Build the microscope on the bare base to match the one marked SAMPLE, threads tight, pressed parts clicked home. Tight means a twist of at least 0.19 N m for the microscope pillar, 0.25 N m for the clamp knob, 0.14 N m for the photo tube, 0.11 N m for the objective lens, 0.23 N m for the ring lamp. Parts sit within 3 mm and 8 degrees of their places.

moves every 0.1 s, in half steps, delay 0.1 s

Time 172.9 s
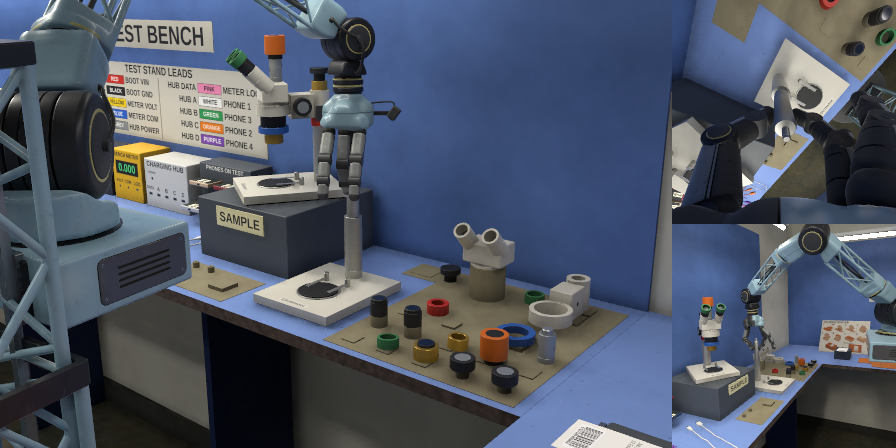C517 R505594639499600493479493402015t500478675i530595676m500517677r470594676e421467591

hold
R506502493498520500500
R506502493498536500500
R506502493498530500500e491516512
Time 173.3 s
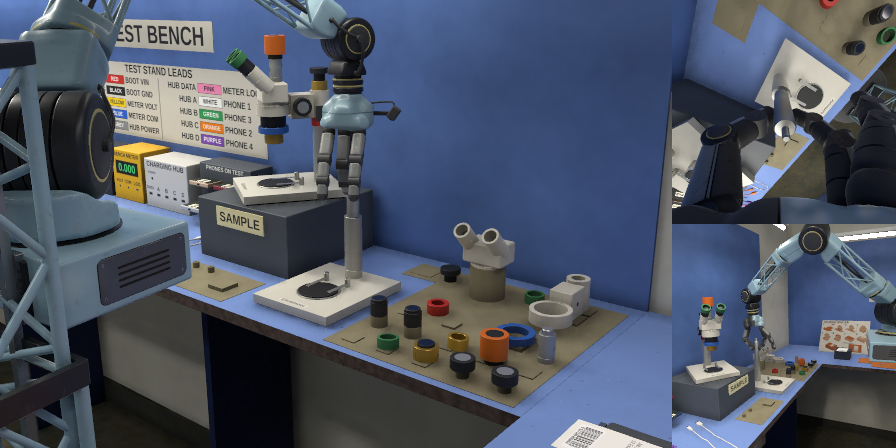C517 R505594639498600493475493404015t500478675i530595676m500516677r470594676e420467592

hold
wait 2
Rt500513495m500482492
Rt500500501m500499500
Rt500499500m500501500
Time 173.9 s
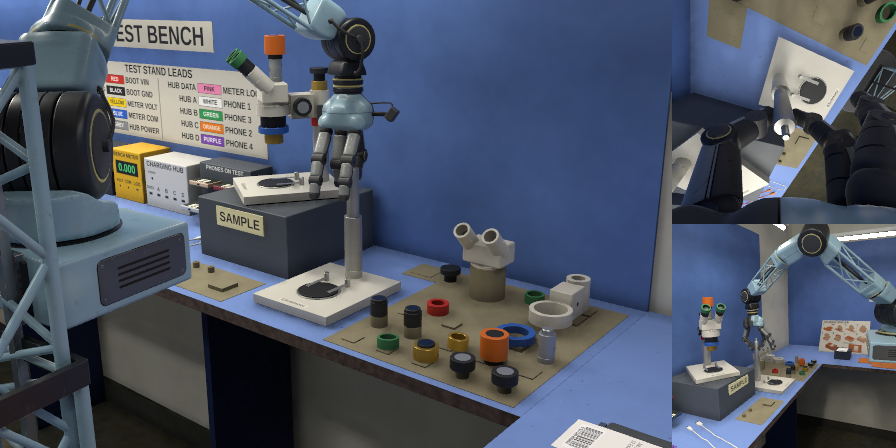C517 R504594639498600493462493408015t500478675i530595676m500516677r470594676e419469593

hold
Rt500500499m500500499
Rt500501499m500501500
Rt500498499i500502499m500505500r500502499
